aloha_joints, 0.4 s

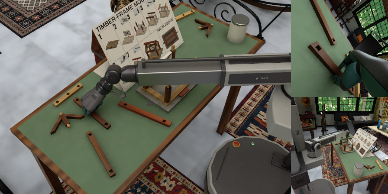R joints -24 85 312 23 -50 -65, 850 412 16, 30 -9 -95, 29 96 0, 4, tips 15 30 121, 15 65 122, 6 34 81, -8 30 73, -16 31 64. Torso joints 697. Base. Camera 258 1084 1188, 27 -57 -78, -90 -44 0
[-0.415, 1.482, 0.312, 0.400, -0.867, -1.134, 0.04, 0.015, 0.030, 0.121, 0.015, 0.065, 0.122, 0.006, 0.034, 0.081, -0.008, 0.030, 0.073, -0.016, 0.031, 0.064, 0.697, 0.000, 0.000, 0.000]

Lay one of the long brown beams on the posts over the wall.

[-0.414, 1.494, 0.311, 0.399, -0.883, -1.127, 0.00, 0.016, 0.039, 0.118, 0.016, 0.057, 0.121, 0.006, 0.032, 0.074, -0.008, 0.028, 0.067, -0.016, 0.030, 0.060, 0.697, 0.000, 0.000, 0.000]
